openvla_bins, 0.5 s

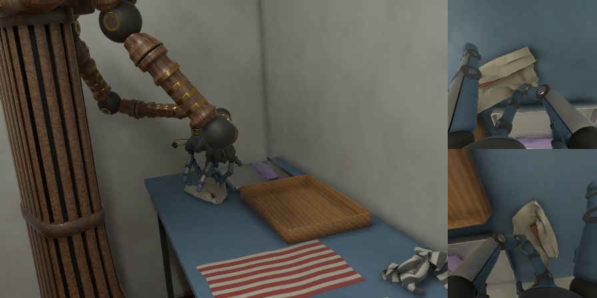R -14 132 1967, -1 91 41, -81 -25 54, 0, tips 0 -4 175, 146 0 157, -1 14 178, -146 0 158. L -101 106 2095, 8 96 26, -82 -8 57, 0, tips 0 9 180, 123 0 175, 0 -10 181, -116 0 177. Base. Camera 725, -8 -96 -26

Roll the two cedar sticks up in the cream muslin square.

117 120 117 127 128 130 0 128 128 128 128 128 128 128 128 128 128 128 128 114 124 122 129 132 130 1 128 127 127 128 128 128 128 129 127 128 128 128 128 128 128
